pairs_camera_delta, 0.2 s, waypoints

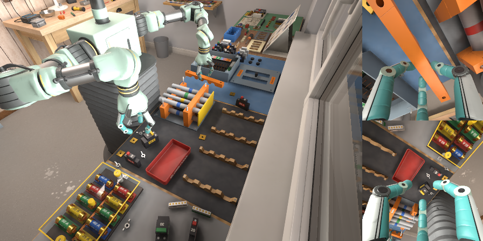R -144 21 672, 4 71 71, -88 -31 36, 50, tips 0 -33 147, 28 17 146, -28 17 147. L 131 -273 1186, 4 71 70, -57 59 -57, 35, tips 0 27 147, 21 -13 146, -21 -13 146. Base. Camera 1492, -4 -71 -70

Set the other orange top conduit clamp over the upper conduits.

R: position x=+0 y=+0 z=+0 thumb thumb_x=+0 thumb_y=+0 thumb_z=+0 index index_x=+0 index_y=+0 index_z=+0 middle middle_x=+0 middle_y=+0 middle_z=-1 | L: position x=-16 y=-32 z=-49 rotation rx=-0.3 ry=-7.4 rz=-7.2 grip=-15 thumb thumb_x=+0 thumb_y=-7 thumb_z=-2 index index_x=+0 index_y=+4 index_z=-1 middle middle_x=+0 middle_y=+4 middle_z=-1 | base forward=+0 left=+0 turn_left=+0.0
